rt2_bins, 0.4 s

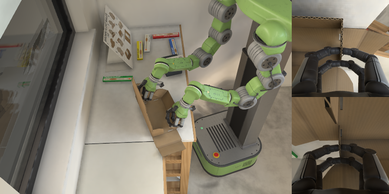R 604 -85 58, 56 2 -83, -4 100 0, 0, tips 18 -7 130, 18 6 130, -18 5 129, -18 -5 129. L 507 158 73, 50 2 -86, -4 100 -1, 0, tips 18 8 130, 18 -6 130, -18 -5 129, -18 5 130. Base. Camera 787 946 1302, -13 -63 -76, -95 29 -8

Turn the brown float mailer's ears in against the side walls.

0 128 128 128 128 128 128 255 128 128 128 128 128 128 128 128 128 128 128 128 144 131 121 128 128 128 255 128 128 128 128 127 129 128 128 128 128 128 128 128 128 128
